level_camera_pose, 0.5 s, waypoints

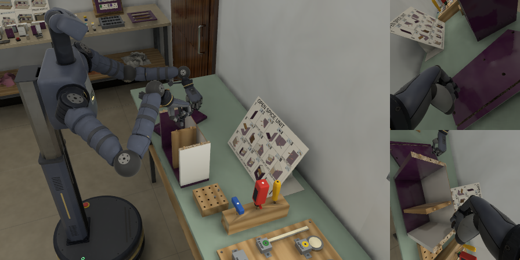R -49 926 1194, 27 92 -28, 56 9 83, 0, tips 22 44 81, 18 47 124, 6 43 74, -10 40 66, -22 38 60. L -6 1180 1642, 0 100 0, -60 0 80, 0, tips 21 -44 80, 18 -48 125, 6 -43 74, -10 -40 66, -23 -39 60. Base. Camera 2086, 0 63 78, 100 -1 0
R488731548527592472556509583000t500500500i500500500m500500500r500500500l500500500 L499795661500600500440500580000t500500500i500500500m500500500r500500500l500500500 B500500500

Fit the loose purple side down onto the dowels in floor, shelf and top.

R485728579540577450561518577000t500501500i500501501l501500501 L502794661499600500432499574000i500499500r500501501
